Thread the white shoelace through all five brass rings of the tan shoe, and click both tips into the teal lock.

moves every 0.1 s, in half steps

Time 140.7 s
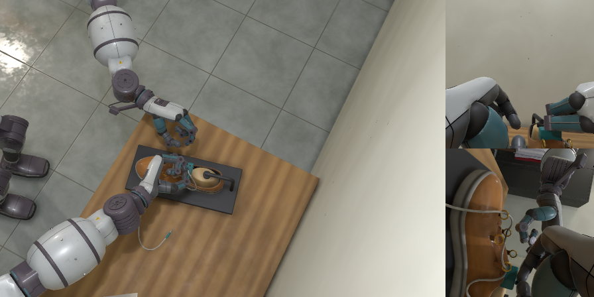C570 R497870365590538518482496598000t522547633i528566636m509556578e367822261 L493874384542557430419559499003t524459633i527425635m508445593e410849529

hold
R500510500
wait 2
R500506500t505518490i504482488
R500504500t505516492i504484490
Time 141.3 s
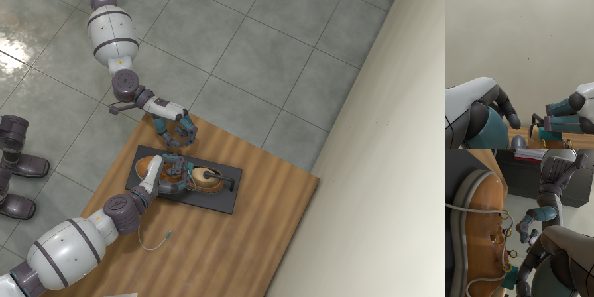C570 R497870365590538519482496598000t522547633i528566636m509556578e367823261 L493874384542557430419559499003t524459633i527425635m508445593e410849529

R500502500t504514493i503486491
R500500500t504513493
R500498500i503487492
Rt504512494i503488492
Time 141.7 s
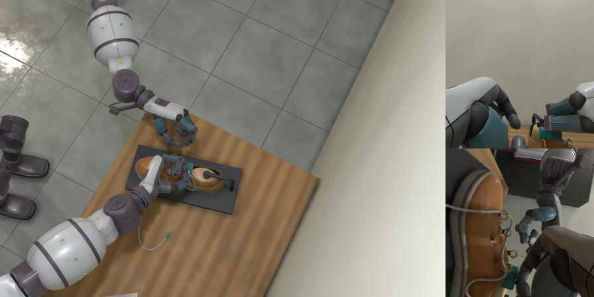C570 R497870365590539519482496598000t522547634i527566637m509556578e367822261 L493874384542557430419559499003t524459633i527425635m508445593e410849529

Rt503509496i502491494
Rt502505497i501494496
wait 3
Rt502503498i500498497m500500503
Rt502498499i500506498m500499507
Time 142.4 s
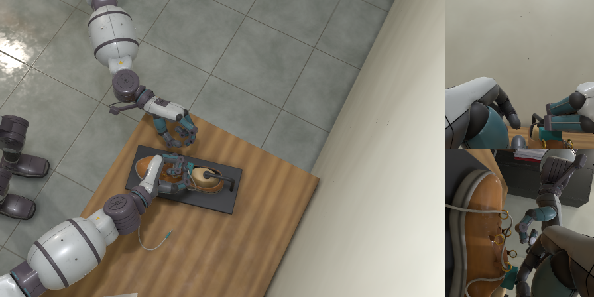C570 R497870365590539519482495598000t523546633i528566636m509556579e367822261 L493874384542557430419559499003t524459633i527425635m508445593e410849529

Rt502494500i499510499m500499512
Rt501493500i499510500m500499510
Rt500495501i499506501m500500506
Rm500500503
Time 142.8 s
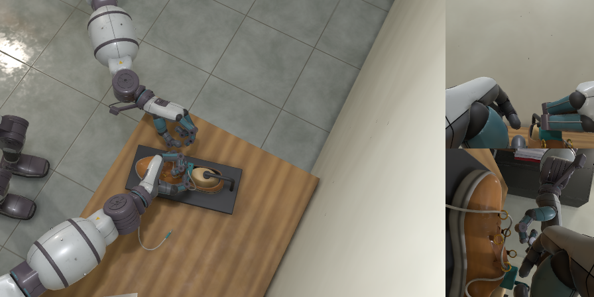C570 R497869365590539519482495598005t524540633i527576635m509554591e367822261 L493874384542557430419559499003t524459633i527425635m508445593e410849529

hold
hold
R496500499t500501500
R489496496
R478492494502502500500
